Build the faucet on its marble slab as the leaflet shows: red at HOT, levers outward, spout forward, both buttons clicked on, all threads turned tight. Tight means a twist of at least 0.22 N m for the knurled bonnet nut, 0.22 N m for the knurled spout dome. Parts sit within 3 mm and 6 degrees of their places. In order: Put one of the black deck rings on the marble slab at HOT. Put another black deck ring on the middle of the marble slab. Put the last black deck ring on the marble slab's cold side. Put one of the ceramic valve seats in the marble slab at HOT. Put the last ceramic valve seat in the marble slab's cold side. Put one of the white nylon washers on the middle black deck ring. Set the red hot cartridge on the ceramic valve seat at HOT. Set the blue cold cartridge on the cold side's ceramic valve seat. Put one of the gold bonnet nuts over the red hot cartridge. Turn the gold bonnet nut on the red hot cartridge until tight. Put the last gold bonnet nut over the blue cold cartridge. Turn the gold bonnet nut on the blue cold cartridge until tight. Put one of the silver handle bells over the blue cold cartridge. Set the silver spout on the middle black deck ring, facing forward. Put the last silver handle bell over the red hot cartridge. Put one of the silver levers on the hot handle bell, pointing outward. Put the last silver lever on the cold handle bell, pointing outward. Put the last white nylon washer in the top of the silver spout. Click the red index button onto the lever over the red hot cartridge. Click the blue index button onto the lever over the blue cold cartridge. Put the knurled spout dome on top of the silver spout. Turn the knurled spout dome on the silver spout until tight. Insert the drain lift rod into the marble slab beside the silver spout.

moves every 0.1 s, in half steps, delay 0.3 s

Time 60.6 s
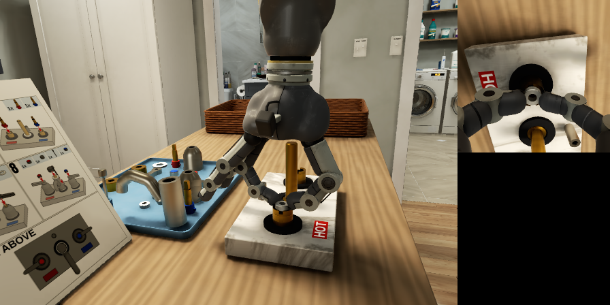C516 R517552358494600501412495547012t500480658i530613666m500516661r470613666e580400358

Rt500496499m500504500
Rt500497500i500503498m500505500r500503498
Ri500507495r500507495
Ri500508493r500509493
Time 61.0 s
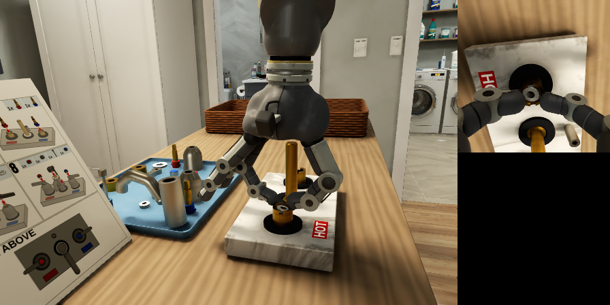C516 R517552358494600501412495547016t500478658i530613666m500518660r470613666e580400358

R504500499i500507494r500508494
R504488499r500505496
R504476497i500503497
R502482498t500501500i500502498r500500499
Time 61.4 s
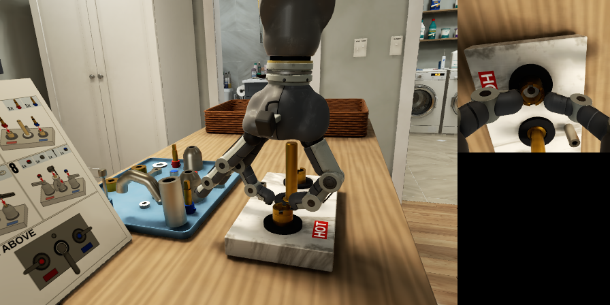C516 R517552358494600501412495547021t500476658i530620661m500521661r470620661e580400358

R502494500r500502498
Rr500504496
hold
hold
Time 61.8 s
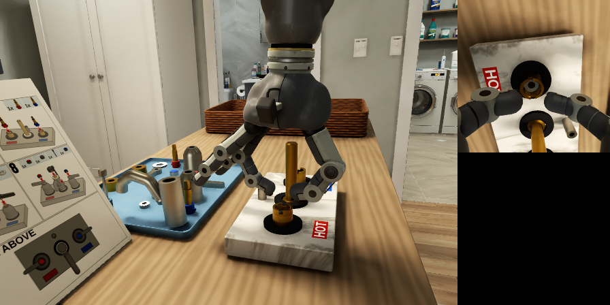C516 R517548358494600501412494547021t500476658i530624657m500521661r470621660e583399357

hold
R502502498r500503497
hold
Rr500505496
hold
Rr500503497
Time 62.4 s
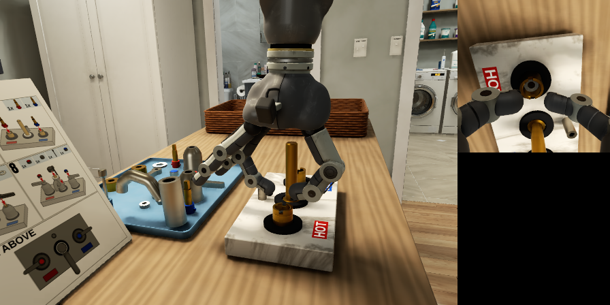C516 R517548358494600501412495547021t500477658i530624657m500521661r470621660e583399357

hold
R500488500t500499500m500501500
R497462505500496498500
R487442519501486496500
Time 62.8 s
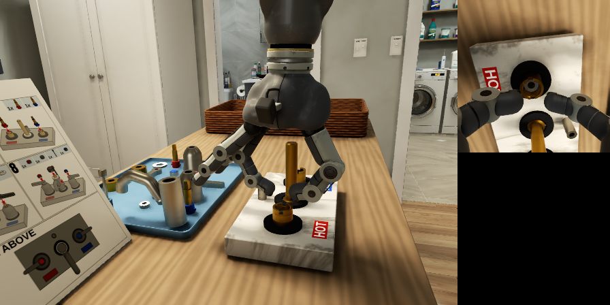C516 R517548358494600501412495547021t500477658i530624657m500521661r470625657e583399357

R470438540503472491500
R450450560505458485500
R433468579507444481500
R427480590509438480500
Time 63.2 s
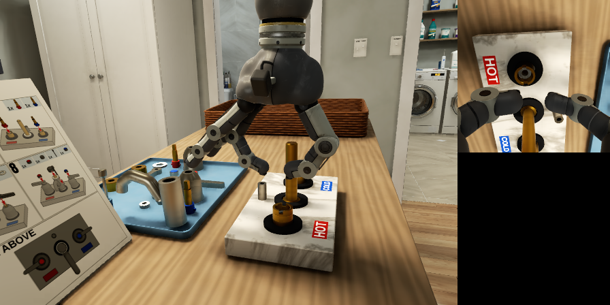C516 R515539362496600501408496540023t500476658i530624657m500522661r470625657e588397356

R427484592513436483500
R427484590518436485500
R427484590520436486500
R427486590521438490500
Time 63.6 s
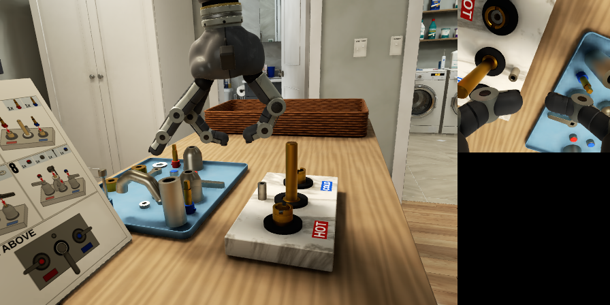C516 R498531382509599510401510492023t500476658i530624657m500522661r470625657e576404366

R429488590521438492500
R429492590523438494500
R427498590524436498500e449554533
R436514584523442502500
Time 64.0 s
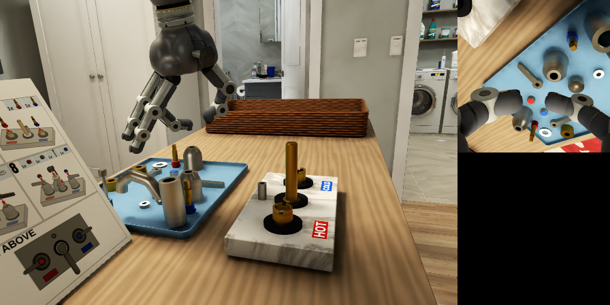C516 R483528400510596525414521453023t500476658i530624657m500522661r470625657e567410370

R448538572519452505500
R464562547513466504500
R483578519507484503500
R498576502
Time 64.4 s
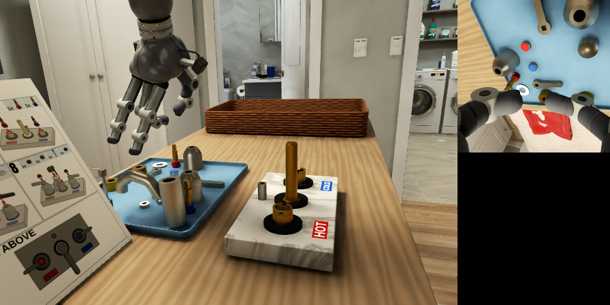C516 R467529420497591541443533425023t500476658i530624657m500522661r470625657e560417375

R503562495
R503540495
R504518497
hold
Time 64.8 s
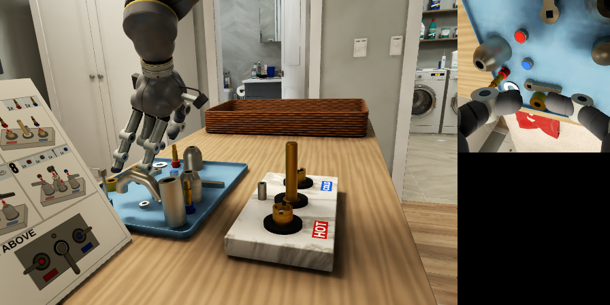C516 R463546425492589545451535420023t500476658i530624657m500522661r470625657e553426379

hold
hold
R504514499
R504526499
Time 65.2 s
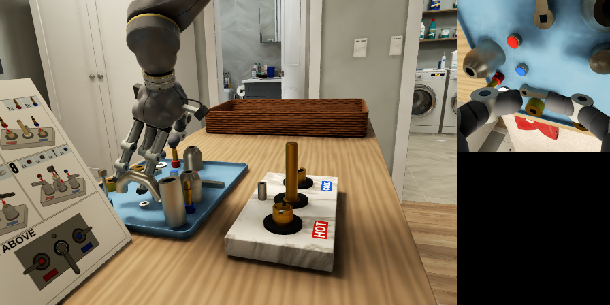C516 R463548425491589545451535420023t500476658i530624657m500522661r470625657e552427379

R502528498
R502520498
R496510503
R491502508
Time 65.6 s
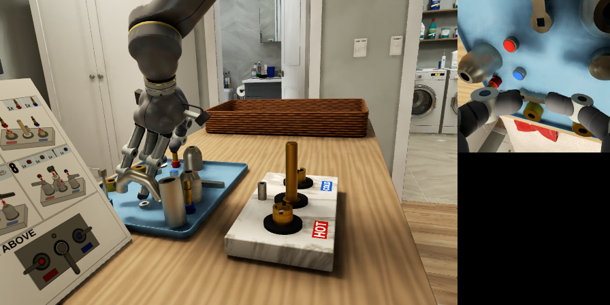C516 R463552425491589545451535420023t500476658i530624657m500522661r470625657e551429380

R486502513i500500501
R480500516
R477500518
R473502521
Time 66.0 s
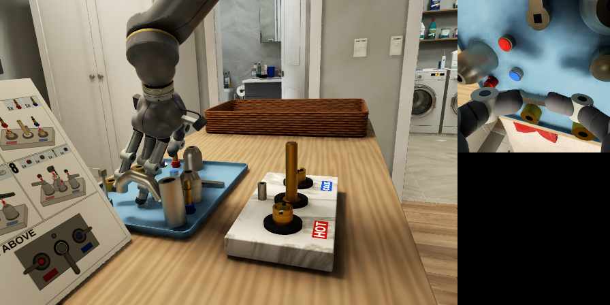C516 R462553426491589544451535420023t500476658i530625656m500522661r470625657e550430380

R474502523i500501499
R474502523
R477500520502500502500
R480500516i500504496
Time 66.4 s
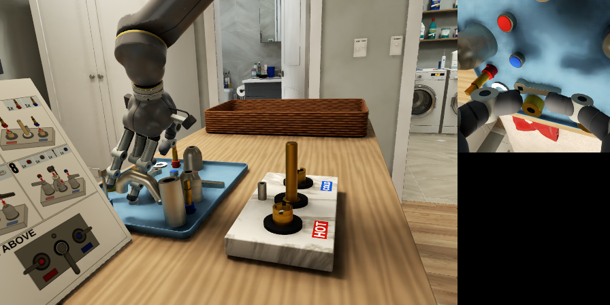C516 R455553431491589544451535420023t500476658i530624658m500522661r470625657e547435382

R484500513i500501499
R488500510i500501498
R495494505
R502490500i500504496
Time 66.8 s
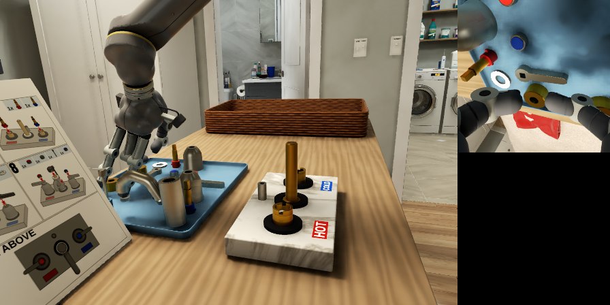C516 R449553435491589544451535420023t500476658i530624657m500522661r470625657e544442384

R504480497i500503497
R502472498i500505495
R502480498i500504496
hold
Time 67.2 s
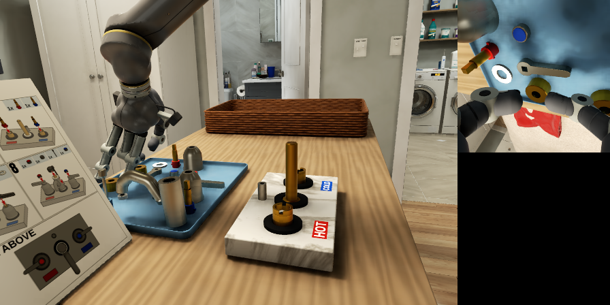C516 R448552436491589545451535420023t500476658i530622659m500522661r470625657e543442384

R504502499
hold
hold
hold
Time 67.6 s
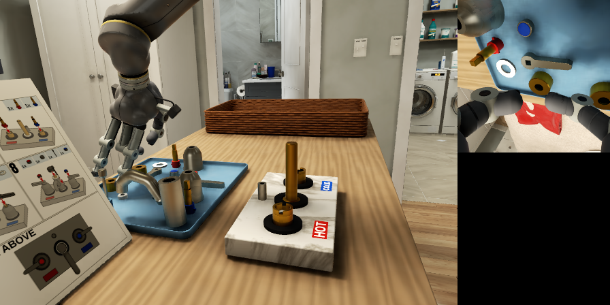C516 R448548436491589545451535420023t500476658i530622659m500522661r470625657e544440383

R500498488496514499500
R496496476489530498500
R494500465484544499500
R495508460482554501500
R494514456480560503500
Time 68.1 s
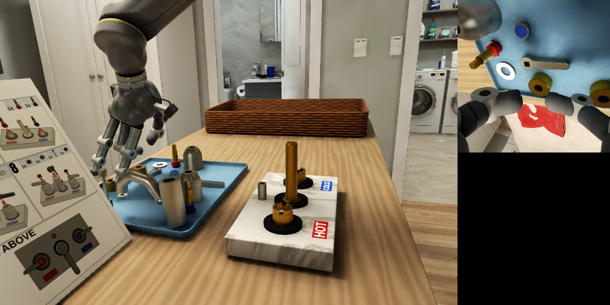C516 R447548434497591542443533425023t500476658i530622659m500522661r470625657e542443382

R494518452479564506500
R495520450477566508500
R500522451480568512500
R500522453482568515500e483574509
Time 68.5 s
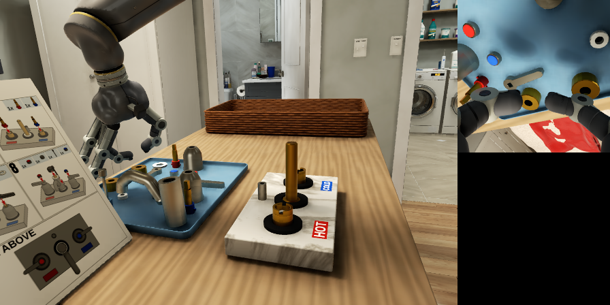C516 R445550425509595528417523449023t500476658i530622659m500522661r470625657e536453380

R500520453485566517500
R501522459489558518500
R500522464491550518500
R501524471492538514500
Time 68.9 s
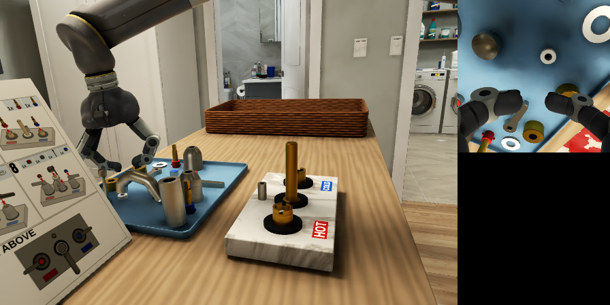C516 R442554414509599509401509497023t500476658i530622659m500522661r470625657e533462381

R503526481496528511500
R504516487
R505504493
R506500497500500500500
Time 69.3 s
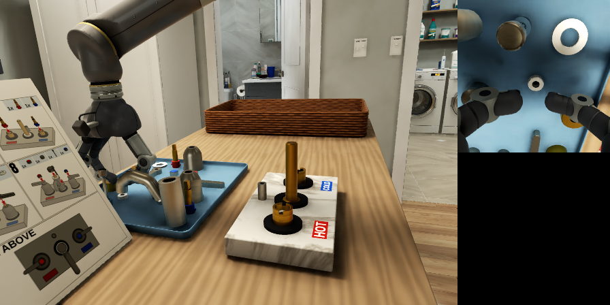C516 R441560408500600501405500531023t500476658i530622659m500522661r470625657e536458384

hold
hold
R507514503500506502500
R505524507500510502500
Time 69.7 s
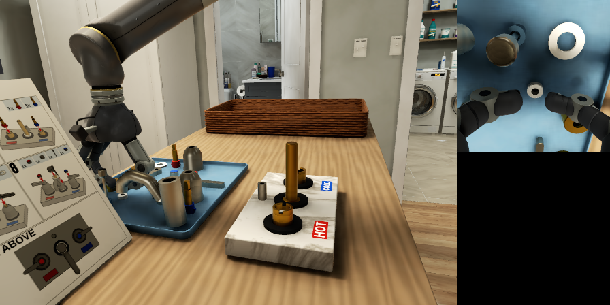C516 R440561407499600501406498535023t500476658i530622659m500522661r470625657e536457384

R505526505500506500500
R504518499
R506510497
hold
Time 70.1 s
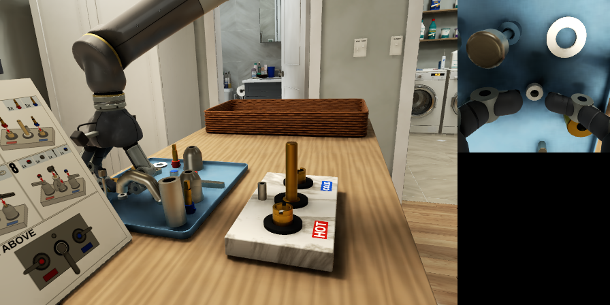C516 R440564408498600501408498539023t500476658i530622659m500522661r470625657e536459385

hold
hold
hold
Rt500505500i500502498m500494499
hold
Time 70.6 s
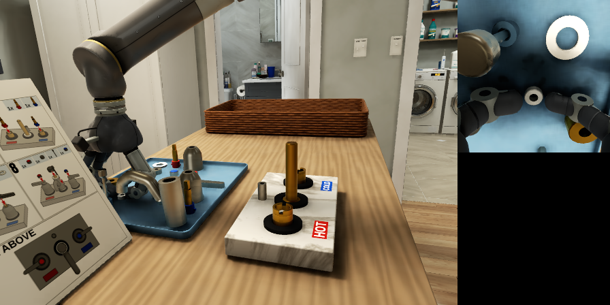C516 R440566408498600501408498539023t500476658i530622659m500522661r470625657e535460385

hold
Rt500503500m500495500
Rt500498500m500500501
Rt500500499i500502498m500498499r500497503
Ri500499500r500493506
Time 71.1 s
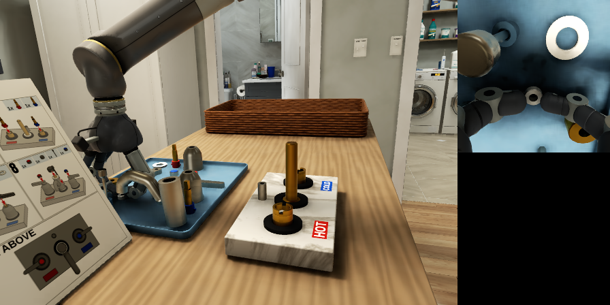C516 R440566408498600501408498539013t500480658i530621660m500517660r470625657e535460385

Rt500502499i500499501m500497498
Rm500497499
R506498497i500501499r500496503
R506494497r500495503
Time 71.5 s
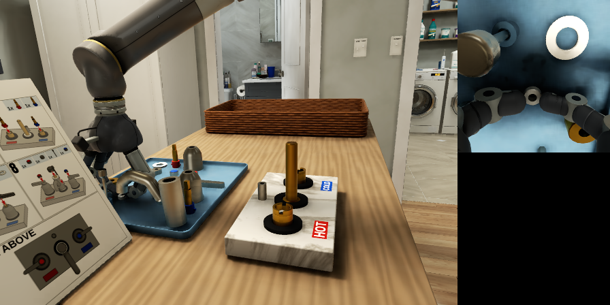C516 R440566408498600501408498539013t500480658i530618663m500516660r470621661e535460385

R506490499r500496503
R508486499i500498501
R508480499i500497502r500499501
R506474497i500496503
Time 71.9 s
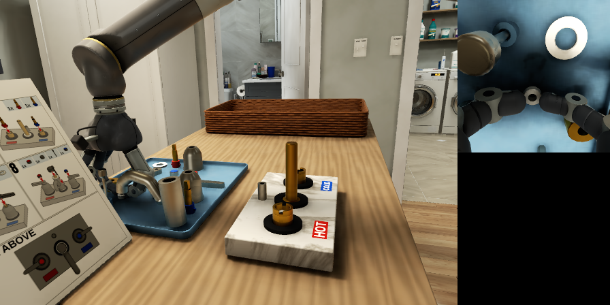C516 R440565408498600501408498539013t500480658i530618663m500516660r470614665e535460385

R506466497
R506472499
R506488499
hold
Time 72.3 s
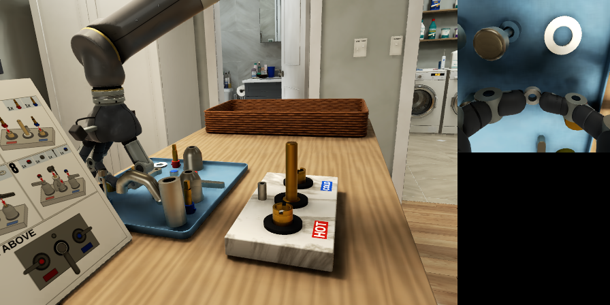C516 R440560408498600501408498539013t500480658i530615665m500516660r470614666e536457384

hold
hold
R522480496
R538462495
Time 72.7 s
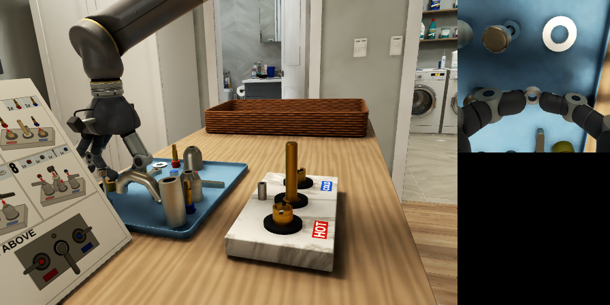C516 R440558408498600501408498539013t500480658i530614666m500516660r470614666e537456384

R558458494
R576470493e534458520
R590476490
R604478490
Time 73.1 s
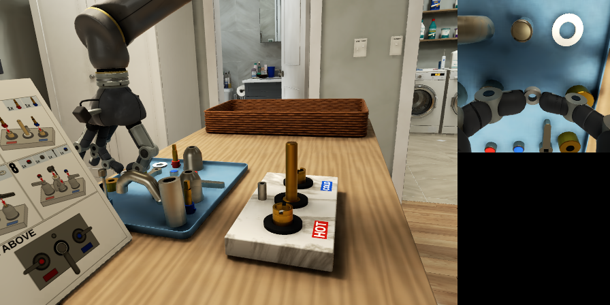C516 R445552407498600501408498539013t500480658i530614666m500516660r470613666e540449384

R616480488
R622484487498498498500
R625490486
R625496486
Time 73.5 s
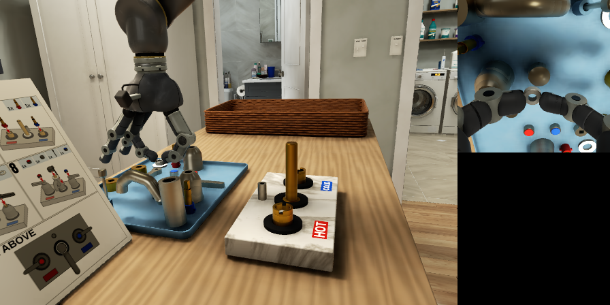C516 R466547405498600502408497539013t500480658i530614666m500516660r470613666e554430387

R625498486
R626500488500498498500
R622500489e550476495
R616502488
